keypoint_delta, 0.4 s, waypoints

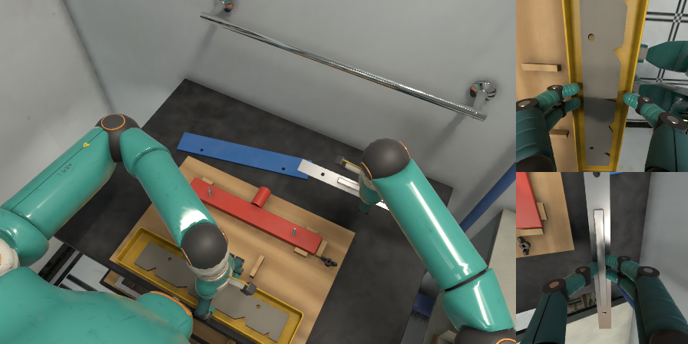R 233 770 442, 16 94 30, 44 -34 83, 6, tips 0 -12 145, 12 11 146, -12 11 146. L -79 867 264, 3 100 -2, -48 0 -88, 60, tips 0 39 141, 12 -39 141, -12 -39 141. Base. Camera 916, 0 84 54, 100 0 0

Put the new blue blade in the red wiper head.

R500499500502498505497502494t500520489i500483493m500484492 L497466510505501499509497507t500502500i500499501m500499500
